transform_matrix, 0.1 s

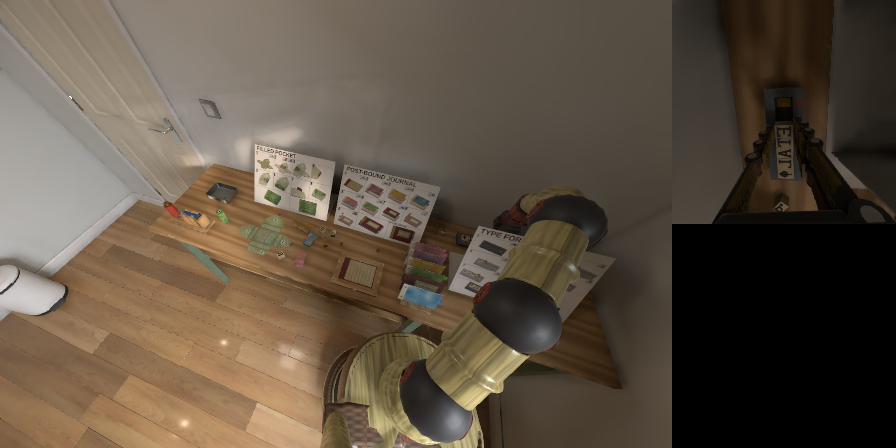R 596 -496 56, 9 -3 -100, -95 29 -10, 29. Base. Camera 52 185 928, 58 1 -81, 1 -100 0
matrix: -0.295 -0.951 0.092 0.596 -0.956 0.293 -0.026 -0.496 -0.002 -0.096 -0.995 0.056; gripper: 0.029
base: 0.000 0.000 0.000

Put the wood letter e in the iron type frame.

matrix: -0.295 -0.951 0.093 0.595 -0.956 0.294 -0.027 -0.495 -0.002 -0.097 -0.995 0.054; gripper: 0.026
